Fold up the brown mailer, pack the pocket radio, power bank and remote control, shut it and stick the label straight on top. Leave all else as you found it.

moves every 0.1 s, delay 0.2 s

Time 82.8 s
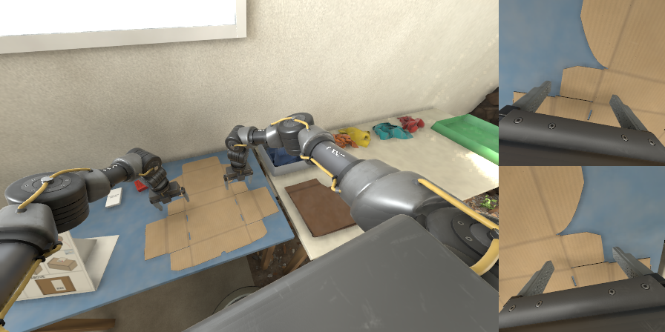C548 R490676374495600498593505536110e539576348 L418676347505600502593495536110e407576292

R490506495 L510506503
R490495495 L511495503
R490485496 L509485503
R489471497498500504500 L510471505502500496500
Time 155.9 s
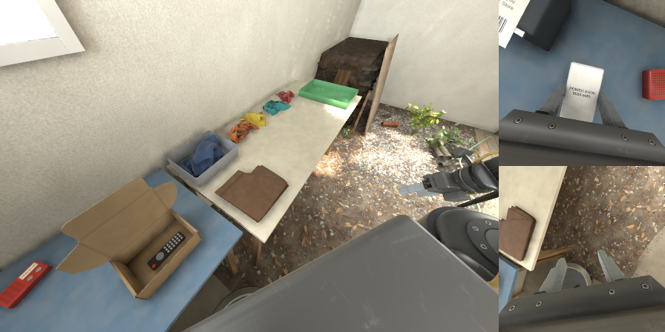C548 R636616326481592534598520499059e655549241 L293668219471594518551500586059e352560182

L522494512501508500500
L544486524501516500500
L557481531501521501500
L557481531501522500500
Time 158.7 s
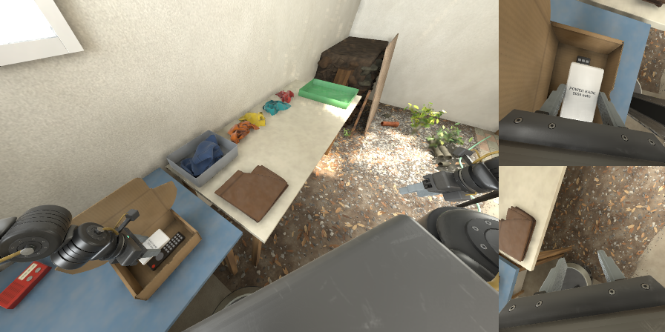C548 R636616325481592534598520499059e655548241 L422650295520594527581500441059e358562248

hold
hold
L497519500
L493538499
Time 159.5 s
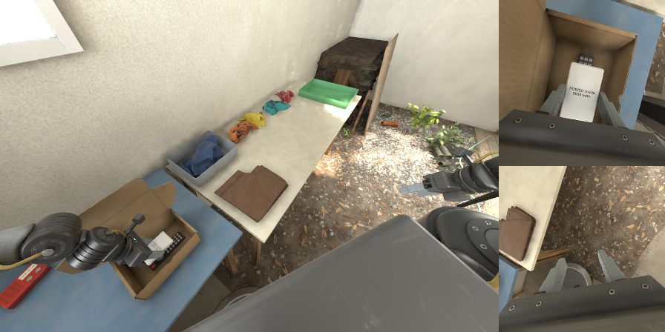C548 R636616326481592534598520499059e655549241 L420662296520594528581500441059e358571246

L501512500
hold
hold
hold
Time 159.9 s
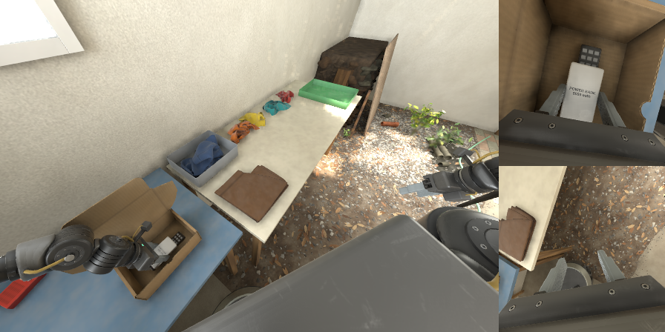C548 R636616326481592534598520499059e655549241 L420674296520594528581500441067e360579245

hold
hold
hold
L500478500e496482503
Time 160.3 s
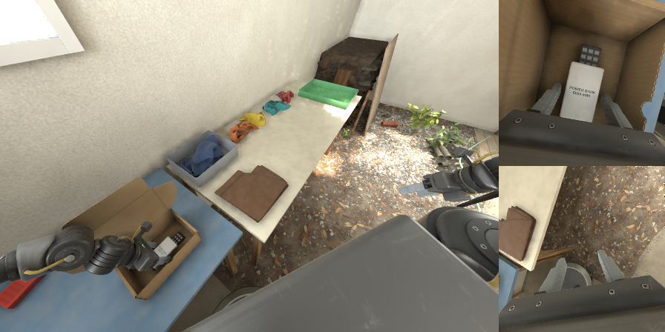C548 R636616326481592534598520499059e655549241 L420674296520594528581500441074e360579245

L499456499
L496443495
L493449485500499499504
L484465469501498498500
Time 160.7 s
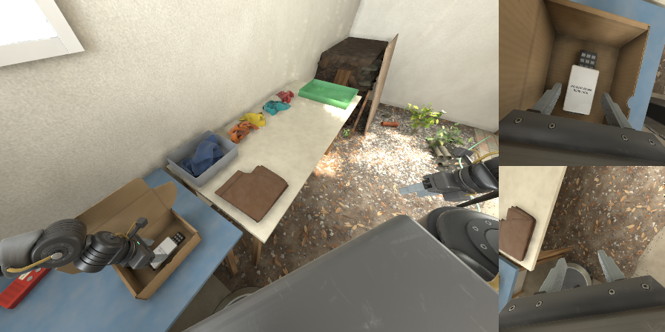C548 R636616326481592534598520499059e655549241 L420660295520594528581500441074e358569245

L475483453501497496507
L468495444501496496500
L464497444501495495504
L460495450501495496500
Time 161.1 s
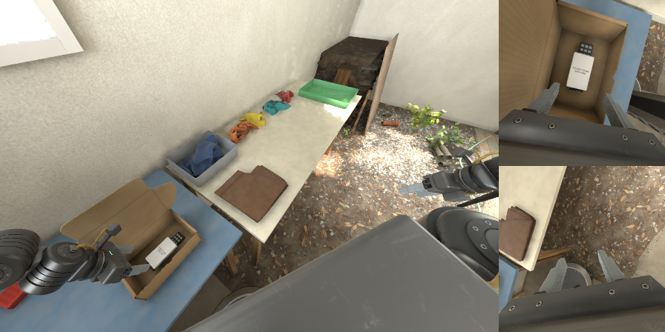C548 R636616326481592534598520499059e655549241 L411651279523593530583498445081e350564222

L455494456501495496505
L448492467501494497500
L442493476500493497505
L438494489500493498500
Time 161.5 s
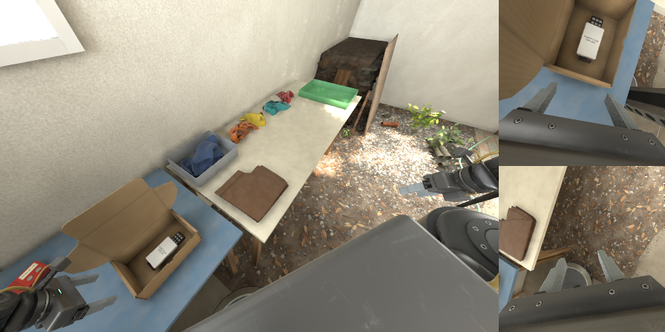C548 R636616326481592534598521499059e655549241 L394648261525591533587494451090e350559188

L435497498499494499505
L435499507499494501500
L435501512499494502503
L436505515498494502500
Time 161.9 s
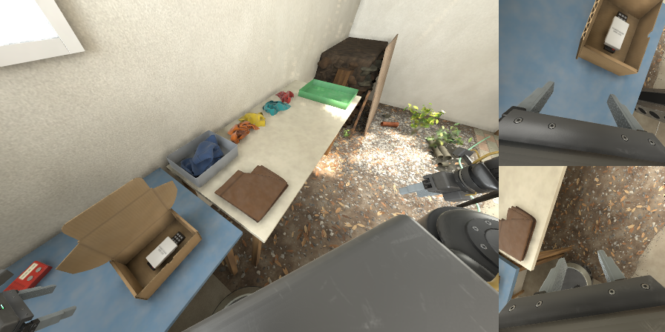C548 R636616326481592534598520499059e655549241 L369647259524590535591492459100e353556179

L435508515498495502500
L436511515498495503500e493502531
L436512514499495504500e493501534
L435514512498495505500
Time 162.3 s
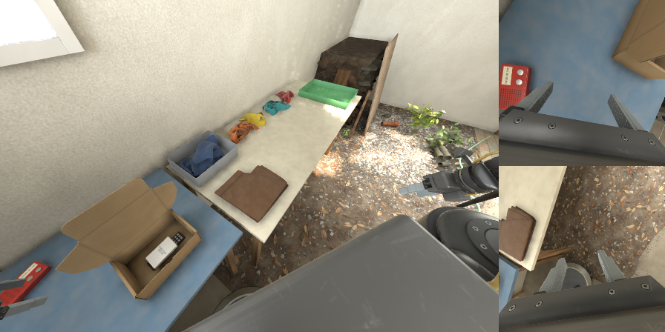C548 R636616326481592534598520499059e655549241 L347649264520591535593493464103e351557185

L437517510498496504503
L438519509498496504500
L441523508498496504500
L457531506499497504500
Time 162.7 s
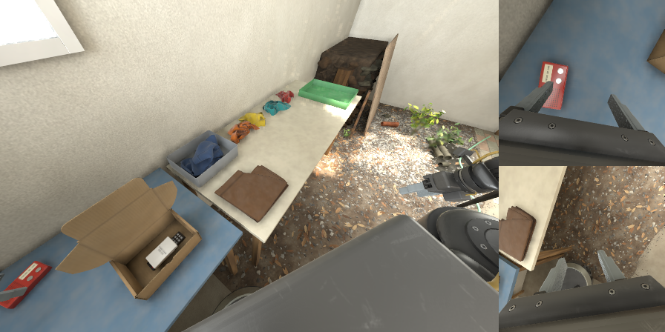C548 R636616326481592534598520499059e655549241 L318655268514593534596497471106e348560205

L476538503499499503500
L491528501
hold
L500502500
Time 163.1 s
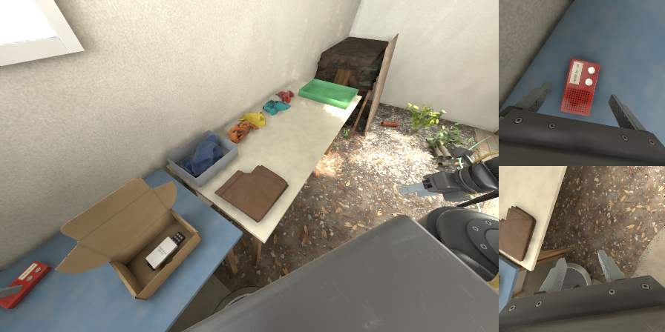C548 R636616326481592534598520499059e656549241 L307666270510594533596499473106e350568218

hold
hold
L501511502500500500494
L501522502500500500488
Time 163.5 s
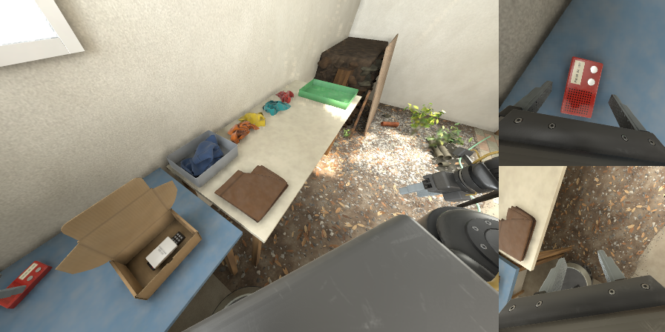C548 R636616326481592534598520499059e655549241 L306668270509594533596500473106e351570220

L502528502
L500525501
L500515500
hold
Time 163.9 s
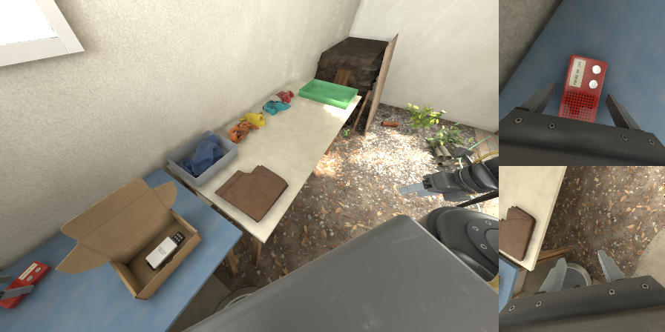C548 R636616326481592534598520499059e655549241 L307677271510594533596500473094e353578225

L500500500
L501500500500500500464
hold
L500500500
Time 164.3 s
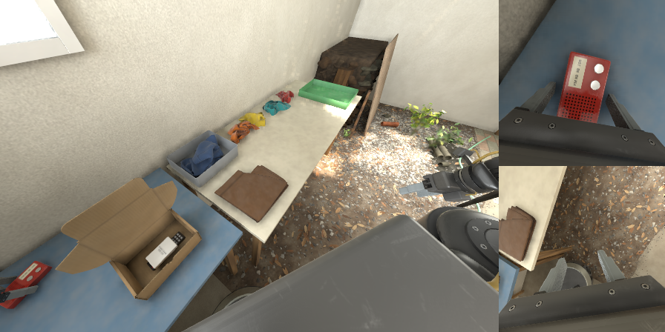C548 R636616326481592534598520499059e655549241 L307678271509594533596500473094e354579226

hold
hold
hold
hold
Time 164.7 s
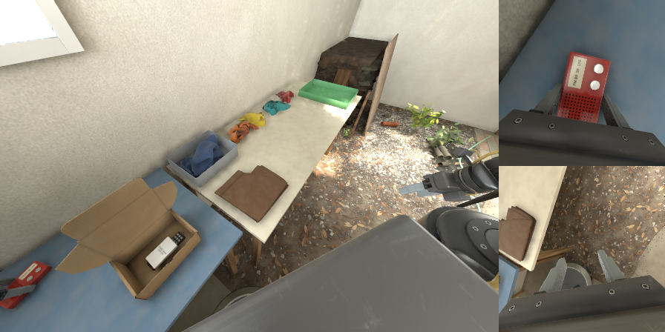C548 R636616326481592534598520499059e655549241 L307678271510594533596500473069e354579226

hold
L502483499500501500500
L507467498500502499500
L525461493501505497500
L545469486501508494500
L557476480502509493500
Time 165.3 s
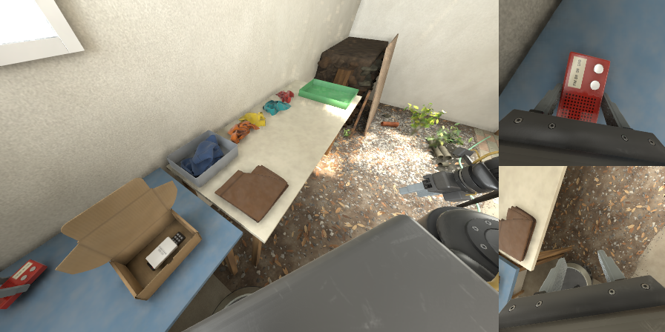C548 R636616326481592534598520499059e656549241 L311669270512594533595499470069e351570217

L560480477502509493500
L560481475502509494500
L559482475501509495500
L559482475501508496500
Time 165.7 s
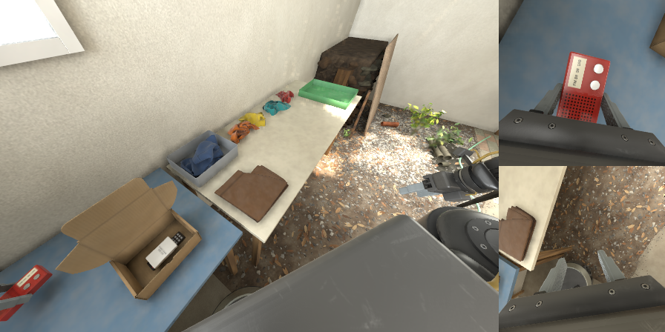C548 R636616326481592534598520499059e655549241 L333661261523592533591492459069e349561196

L560482478501507496500
L561483481501506497500
L562484486501505498500
L563486494501505500500
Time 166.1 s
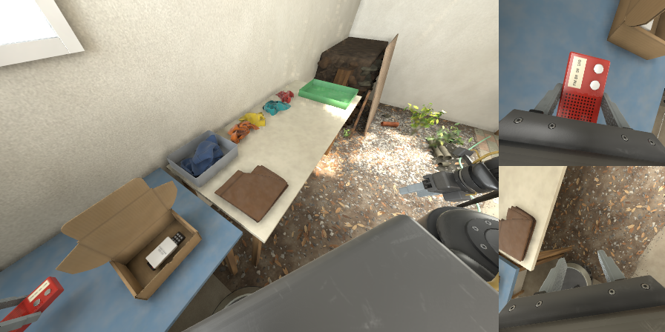C548 R636616326481592534598520499059e655549241 L356654253529590531586489450069e352557181

L562487502501505501500
L560490513500504502500
L558492523500503502500
L555496531500503502500e488508547
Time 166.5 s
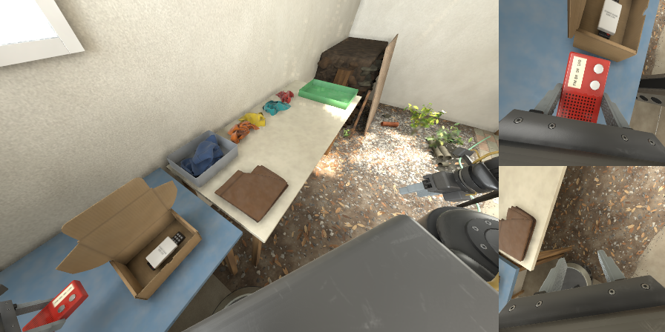C548 R636616326481592534598520499059e655549242 L380649253529591530583492445069e353556178

L551498537500502503500
L545499543500502504500
L541501547499501503500
L538503551499501503500
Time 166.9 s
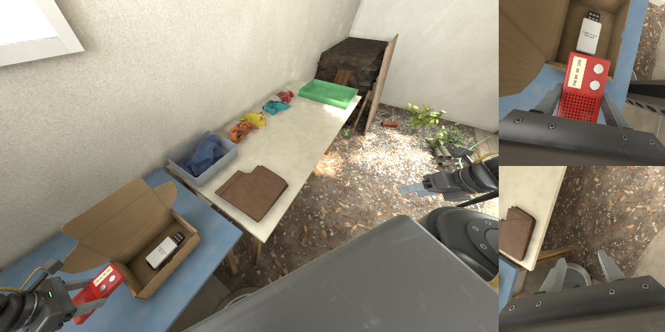C548 R636616326481592534598520499059e655549241 L401648267526592529582495443069e349560200

L535504553500501504500
L534504554500501504500e519504583
L532503550500500504500
L521501532
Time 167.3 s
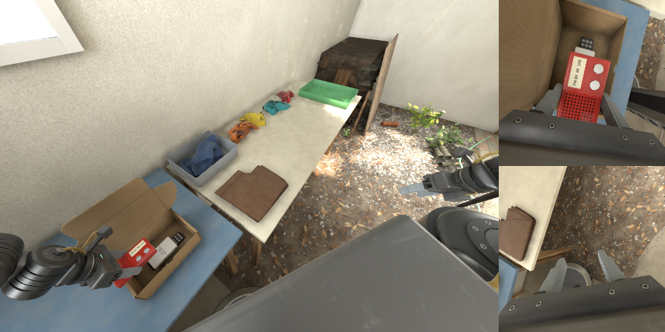C548 R636616326481592534598520499059e655548241 L413649285523593528581498441069e351564225

L509500513500500501500
hold
hold
hold
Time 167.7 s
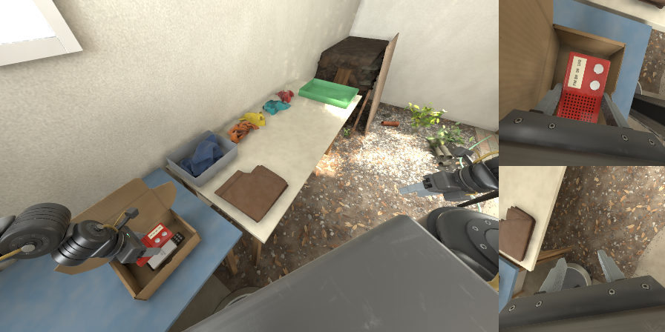C548 R636616325481592534598520499059e655548241 L420650296520594527581500442069e357564246

hold
hold
hold
hold
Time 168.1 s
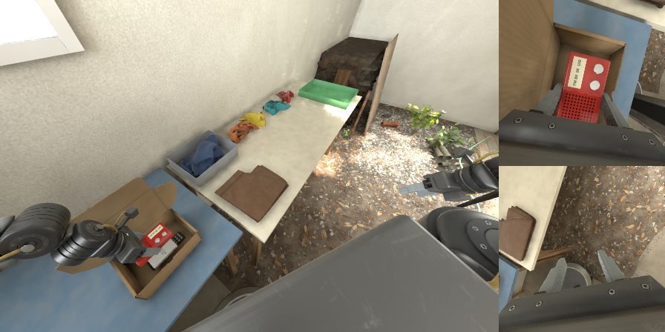C548 R636616326481592534598520499059e655548241 L420650296520594528581500441069e357564246

hold
L500499500
hold
hold
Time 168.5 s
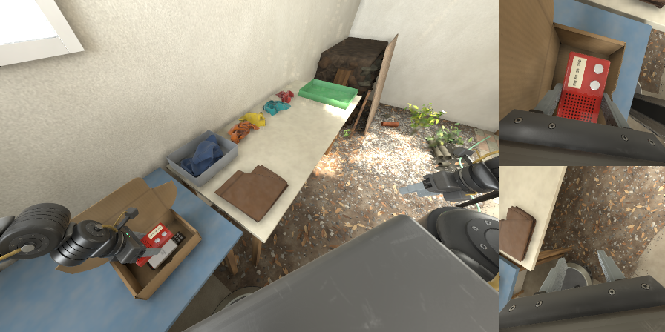C548 R636616326481592534598520499059e655548241 L420650296520594528581500442069e357564246

L500517501
L500534501
L500544500
L500539500
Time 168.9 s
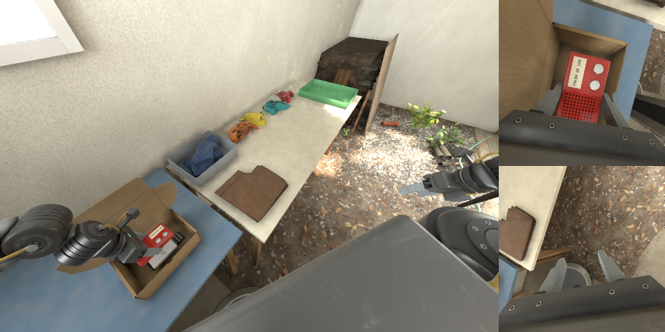C548 R636616326481592534598520499059e655548241 L420654296520594527581500441069e357565246

L500530499
L500520499500500500515
L500509499
hold
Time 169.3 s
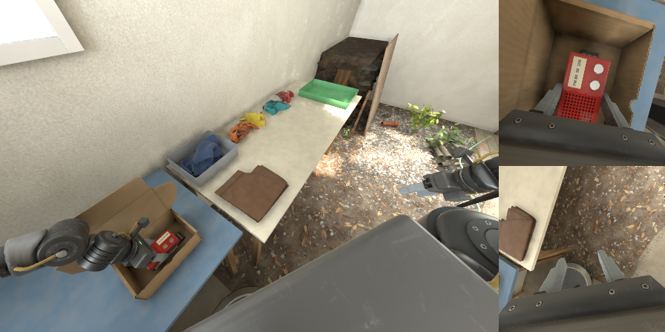C548 R636616326481592534598520499059e655548241 L421669296520594527581500441069e360577245

hold
hold
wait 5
L500482499e497484503
L500464499e495474503
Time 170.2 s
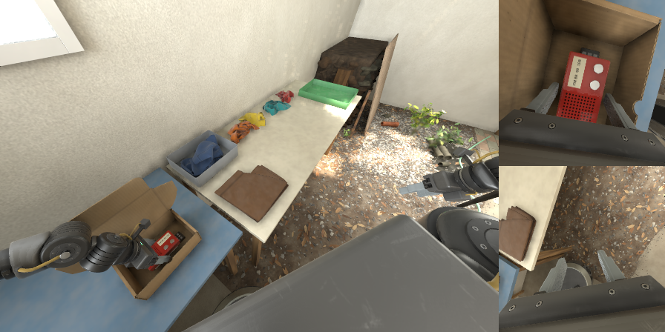C548 R636616326481592534598520499059e655548241 L420670296520594527581500441084e359578245

L503452501501500500500e495468505
L509454502
L521462507501501501500
L534470512
